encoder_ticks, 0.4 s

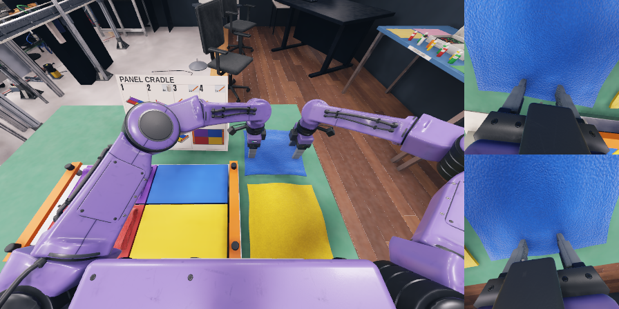R joints 112 48 53 94 -52 -83 -27, 538 -274 17, 0 0 -100, 100 -2 0, 60. L joints 108 -13 50 57 -25 -79 -14, 541 -84 17, 0 -1 -100, -100 2 0, 60. Torso joints 654. Base. Head 0 54. Camera 123 0 560, 58 0 -81, 0 -100 0
3327,2598,2653,3115,1457,1104,1744,60,3282,1904,2615,2701,1761,1154,1884,60,654,0,0,2048,2049,2666

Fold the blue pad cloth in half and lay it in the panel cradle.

3318,2594,2652,3109,1454,1112,1738,60,3272,1899,2611,2690,1760,1155,1879,60,653,0,0,2048,2049,2666
